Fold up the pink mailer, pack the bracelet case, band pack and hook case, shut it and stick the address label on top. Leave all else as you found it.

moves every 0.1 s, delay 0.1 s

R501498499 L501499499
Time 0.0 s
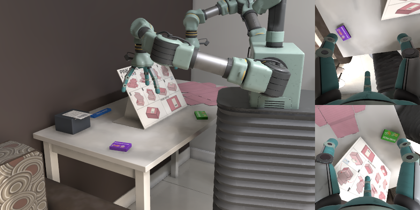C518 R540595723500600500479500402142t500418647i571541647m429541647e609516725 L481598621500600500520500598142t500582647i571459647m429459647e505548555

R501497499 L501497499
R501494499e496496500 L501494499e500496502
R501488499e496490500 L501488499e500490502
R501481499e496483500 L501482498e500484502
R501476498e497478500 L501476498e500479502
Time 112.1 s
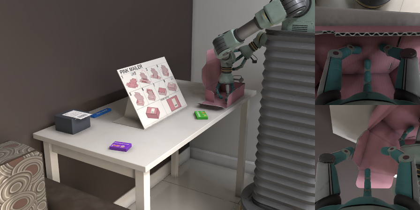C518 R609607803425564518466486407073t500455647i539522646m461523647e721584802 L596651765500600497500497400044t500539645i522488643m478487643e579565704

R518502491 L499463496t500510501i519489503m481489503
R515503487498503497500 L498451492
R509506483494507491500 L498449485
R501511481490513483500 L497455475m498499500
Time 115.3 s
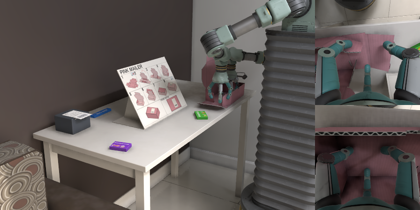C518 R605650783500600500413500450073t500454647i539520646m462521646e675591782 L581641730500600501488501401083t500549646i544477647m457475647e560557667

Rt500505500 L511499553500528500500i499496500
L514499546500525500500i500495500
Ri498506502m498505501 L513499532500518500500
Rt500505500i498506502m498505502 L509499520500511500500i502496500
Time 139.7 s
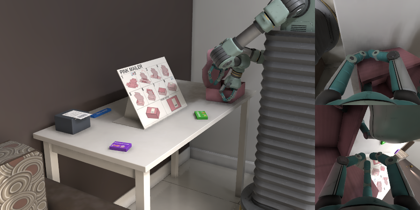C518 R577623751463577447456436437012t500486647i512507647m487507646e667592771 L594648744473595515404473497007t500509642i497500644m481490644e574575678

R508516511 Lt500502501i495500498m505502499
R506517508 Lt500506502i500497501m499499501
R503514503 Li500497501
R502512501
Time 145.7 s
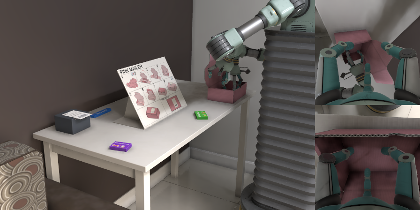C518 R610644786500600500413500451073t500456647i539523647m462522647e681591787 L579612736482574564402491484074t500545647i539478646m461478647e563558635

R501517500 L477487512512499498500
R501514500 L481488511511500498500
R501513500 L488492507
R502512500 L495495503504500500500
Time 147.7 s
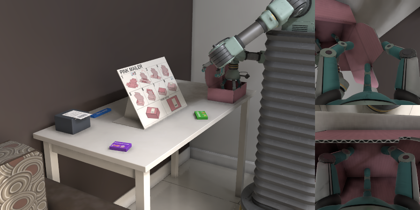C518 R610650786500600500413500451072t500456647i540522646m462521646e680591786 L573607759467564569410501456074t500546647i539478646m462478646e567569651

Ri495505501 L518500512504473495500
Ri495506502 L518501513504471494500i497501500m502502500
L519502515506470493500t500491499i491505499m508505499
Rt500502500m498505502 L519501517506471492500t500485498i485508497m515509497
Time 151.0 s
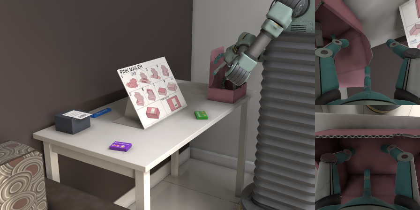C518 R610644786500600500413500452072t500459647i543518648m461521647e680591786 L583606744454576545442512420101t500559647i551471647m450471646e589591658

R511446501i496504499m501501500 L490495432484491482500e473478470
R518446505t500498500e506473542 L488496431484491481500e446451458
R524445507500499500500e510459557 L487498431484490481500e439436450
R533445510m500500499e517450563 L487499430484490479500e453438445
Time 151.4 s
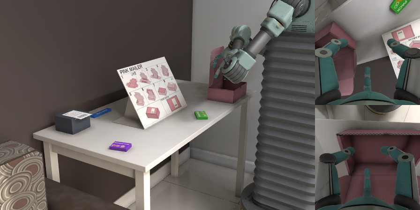C518 R614626787499600500413500451072t500456647i539522647m461522647e681586794 L580605721468591526452508413103t500560647i552470646m449470646e583586649

R540444511499498499500e522448558 L488499430485490479500e473448441
R546443512e526449551 L489498429486490478500e488456440
R548442512e528448545 L490497431487490479500e497460443
R548442512500499499500e530447540 L492497449490493484500
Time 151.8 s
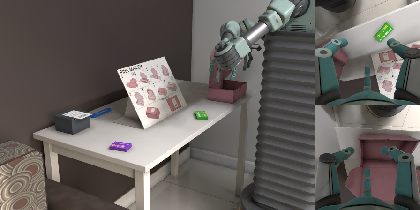C518 R627608791499600500414500450072t500456647i539522647m462522646e689570815 L575605697489599507464503407103t500560647i552470646m449470646e571567629

R548443513e533446535 L496498472495496491500
R547442514499498499500e535446530
R548443514e538446525
R548442514499498500500
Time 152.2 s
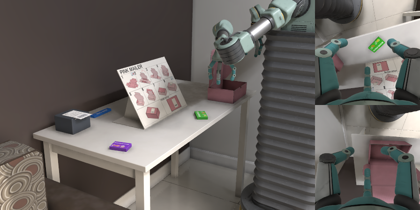C518 R643588795500600501414500448073t500456647i539522647m461522646e700552827 L574604687500600501469501405103t500560647i552470646m449470646e571559618

R547443513e543441516 L501499500
R535457509e534454510
R520476504
hold
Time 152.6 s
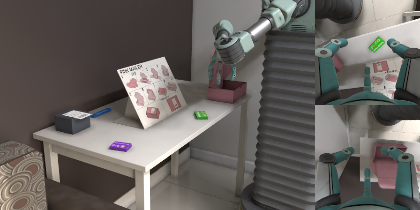C518 R657571799499600500415499447073t500456647i539522647m461522646e715533833 L574604687500600500469500405103t500560647i552470646m449470646e571559618

hold
hold
hold
R501498499
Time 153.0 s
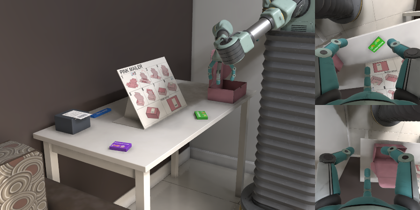C518 R658571799500600500415500447073t500456647i539522647m461522646e716531833 L574605687500600500469500405103t500560647i552470646m449470646e571559618

hold
L503499498
hold
hold
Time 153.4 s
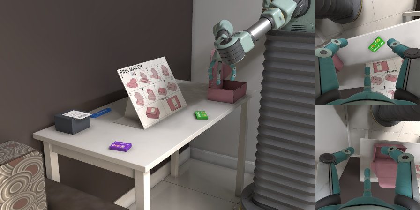C518 R658571799500600500415500447073t500456647i539522647m461522646e716530833 L574604687500600500469500405103t500560647i552470646m449470646e571559618

L501499499
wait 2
B501501500
B505508503
B512519506
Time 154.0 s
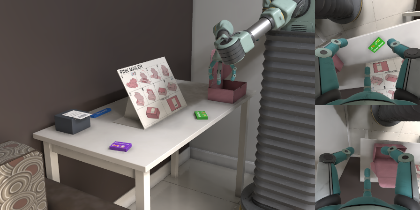C518 R658571799500600500415500447073t500456647i539522647m461522646e716530833 L574604687500600500469500405103t500560647i552470646m449470646e571559618

R498499498 B520532510
B527542514
B532550517
B535555518
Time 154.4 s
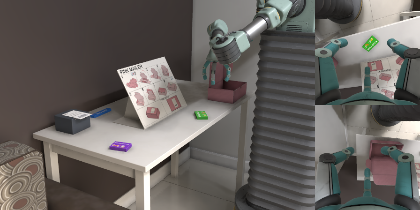C518 R644571795499600500416499445073t500456647i539522647m461522646e699531830 L564604680499600500471500404103t500560647i552470646m449470646e562559610

L500499499500500500500 B536557518
R505499500500500500500 B534556518
B531551517
B527543515
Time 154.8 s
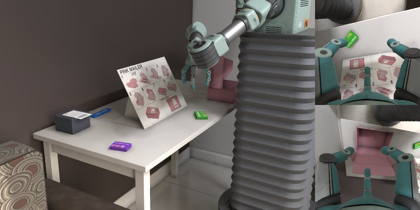C518 R612571783500600500419500441073t500456647i539522647m461522646e669531822 L538605665500600500476500403103t500560647i552470646m449470646e541559596

B521532511
B513520507
B505509503
hold
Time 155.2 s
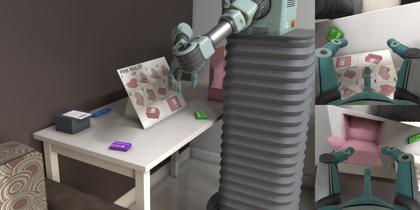C518 R593571774501600500421501438073t500456647i539522647m461522646e650530815 L523605653501600500479501402103t500560647i552470646m449470646e528559585

hold
hold
hold
hold
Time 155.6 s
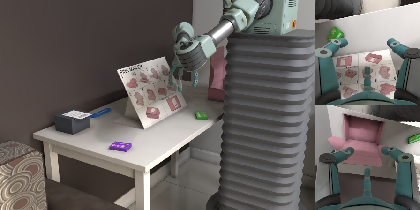C518 R596571775500600500421500438073t500456647i539522647m461522646e649530815 L525604654500600500479500402103t500560647i552470646m449470646e528559585

hold
hold
hold
hold
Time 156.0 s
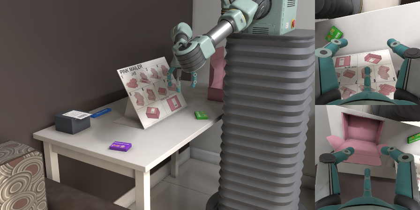C518 R594571775500600500422500438073t500456647i539522647m461522646e648531815 L523605654500600500480500402103t500560647i552470646m449470646e528559585

hold
hold
R497499498 L497500496500501500500
R480499489 L484505481500505500500
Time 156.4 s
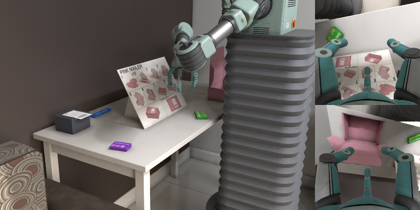C518 R594571775500600500421500438073t500456647i539522647m461522646e648530815 L524604654500600500480500402103t500560647i552470646m449470646e528559585

R460499479 L469511463500510500500
R445499471 L456516449500513500500e528496466
R442499469 L451518444500515500500e528497469
R459499477 L450518443500515501500e524499477
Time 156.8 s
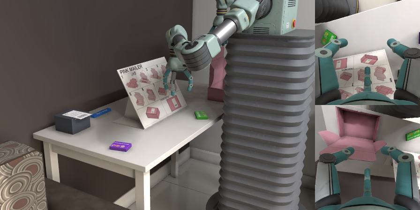C518 R584571770500600500421500438073t500456647i539522647m461522646e635531814 L515608645500600500471500404103t500560647i552470646m449470646e534557577

R479499488 L451517443500516501500e519500483
L453517445500515501500e515504490
L454516446500516501500e510508497
L454517446500515501500e505511504
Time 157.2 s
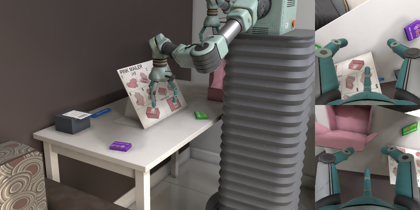C518 R572571764500600500421500438073t500456647i539522647m461522646e622531811 L498614625501600501455501411103t500560647i552470646m449470646e541557570

L452517445499516501500e499513510
L451518445499515501500e493513515
L451518446499516501500e486512521
L451517446500515501500e479509526
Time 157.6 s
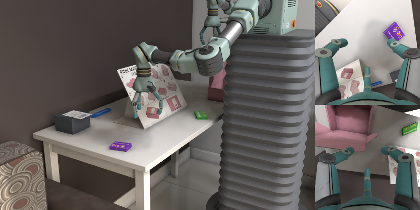C518 R573571764500600500421500438073t500456647i539522647m461522646e622531811 L481621607501600500440501420103t500560647i552470646m449470646e542560571

L455516449499515501500e474505530
L469510465499511501500
L485504483
hold
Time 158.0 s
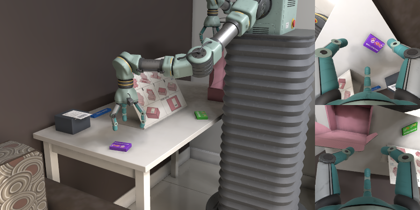C518 R573571764500600500421500438073t500456647i539522647m461522646e622531811 L466627589501600501428501431103t500560647i552470646m449470646e535562580

hold
hold
L501498501
hold
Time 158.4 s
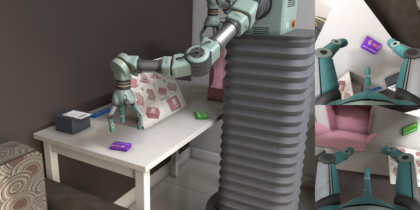C518 R573571764500600500421500438073t500456647i539522647m461522646e622531811 L464627588500600500426500432103t500560647i552470646m449470646e534562580

L498506505t500494499i492504500m505503500
L492519511500501500500i491505500
L489531516t500495500i495503500m505503500
L488536517500502500500i496502500m505503500
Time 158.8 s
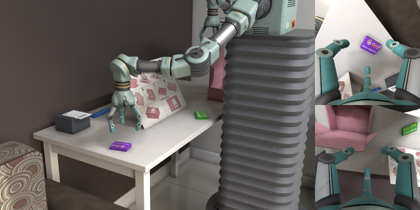C518 R573571764500600500421500438073t500456647i539522647m461522646e622531811 L463630589500600500426500433094t500555646i546473646m452472646e533563583

L491536513m504503500
L496533507t500499500m503502500
L499529502t500497500
L502522500500500501500t500496500
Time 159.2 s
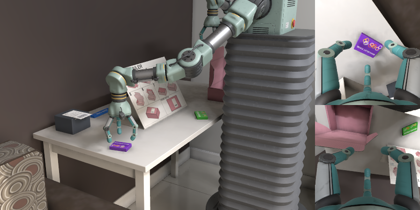C518 R573571764500600500421500438073t500456647i539522647m461522646e622531811 L459642594501600500425501434086t500553647i543475646m456475646e528567594

L502517500t500495500i493504500m507504500
R502499500 L502512501t500498500i500501500m501500500
L501509501i501500500
hold
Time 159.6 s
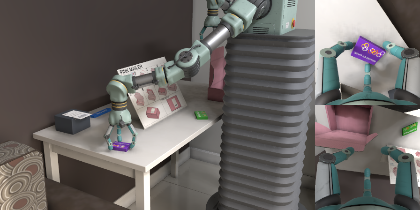C518 R573571764500600500421500438073t500456647i539522647m461522646e622531811 L459650594500600500425500434078t500549647i540477647m460477646e526567599

L502500500
Lm498500500
Li501499500
hold
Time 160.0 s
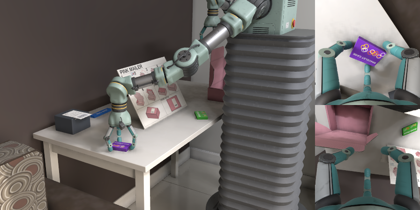C518 R573571764500600500421500438073t500456647i539522647m461522646e622531811 L459651594500600500425500434081t500549647i542476646m459476646e525567600

Lt500492500i493504501m507504501
Lt500488500i490506501m510506501
Lt500495500i496502500m504502500
Lt500496499i493504499m506504499
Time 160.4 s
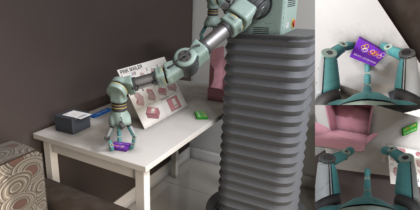C518 R573571764500600500421500438073t500456647i539522647m461522646e622531811 L459651594500600500425500434067t500540647i537479647m464479647e525567600

Lt500492498i488507497m512507497
Lt500488497i484509496m516509496
hold
Li490506498m513509497
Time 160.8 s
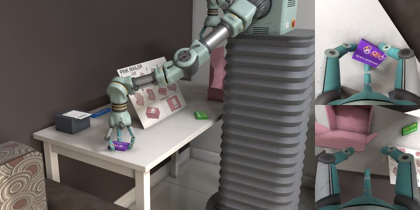C518 R573571764500600500421500438073t500456647i539522647m461522646e622531811 L459651594500600500425500434059t500538646i531482646m467480646e525567600

Li492505498
Lt500490498
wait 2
L502483500m512510497
L503467500
L503453502
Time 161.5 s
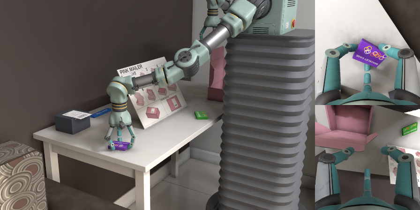C518 R573571764500600500421500438073t500456647i539522647m461522646e622531811 L459649594500600500425500434058t500538646i530483646m467480646e526567599

L507452505
L513455511500499500500m511511496
L520459518500497500500
L528464525500493500500
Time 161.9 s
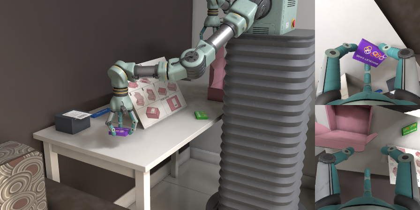C518 R573571764500600500421500438073t500456647i539522647m461522646e622531811 L461634596500600500425500433058t500538646i530483646m467481646e531566589

L534469532501489500500
L541473539501486499500
L546477545501485499500e514497482
L551479548500485499500e510496486
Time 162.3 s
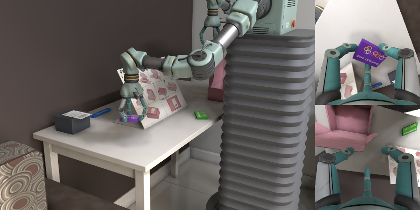C518 R573571764500600500421500438073t500456647i539522647m461522646e622531811 L473624607499600500434499425058t500538646i530483646m467481646e538565580

L552480549500485499500e506494489
L553479550501484499500e501491492
L552479550501484499500t500489497i493505498m511512496e495490497
L552480550501485499500e490492502
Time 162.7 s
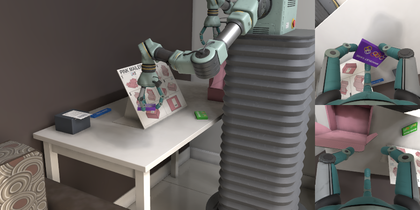C518 R573571764500600500421500438073t500456647i539522647m461522646e622531811 L490617623499600499449499414058t500538646i530483646m467481646e541563575

L551480550501485499500e485494508
L552480550501485499500e482496514
L552479550501484499500e478498520
L551479549500485500500i494504498e474499528
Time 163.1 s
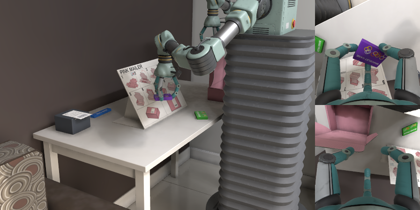C518 R573571764500600500421500438073t500456647i539522647m461522646e622531811 L507611640500600500464500407058t500539646i530483646m466482646e537560576

L548481546500485500500e472500533
L534486533
L518492517i495504499
hold
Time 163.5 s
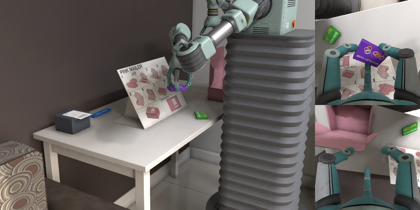C518 R573571765500600500421500438073t500456647i539522647m461522646e622531811 L521605654499600499478499402058t500539646i530483646m466482646e529560585

hold
hold
hold
hold
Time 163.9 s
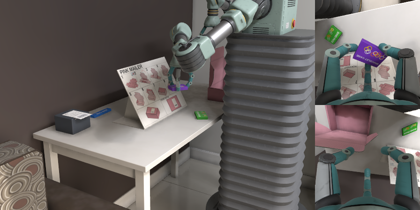C518 R573571764500600500421500438073t500456647i539522647m461522646e622531811 L522605654500600500479500402059t500539646i530483646m466482646e528560586

L501498501500499500500
Li496505499m512512496
hold
hold
L500499500
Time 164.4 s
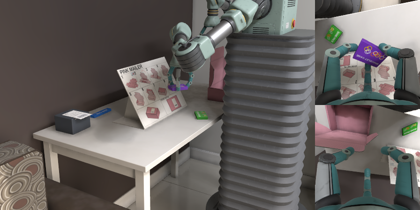C518 R573571764500600500421500438073t500456647i539522647m461522646e622531811 L522605655500600500480500402059t500539646i531483646m466482646e528560586

B498494502
B494482506
B490468510
B486456514
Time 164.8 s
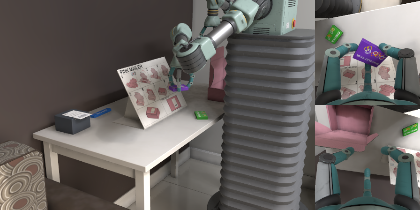C518 R574571765501600501422501437073t500456647i539522647m461522646e623531812 L524606655501600500481500402059t500539646i531484646m467482646e530560587

B484446517
B481438520
B481435521
B480435521
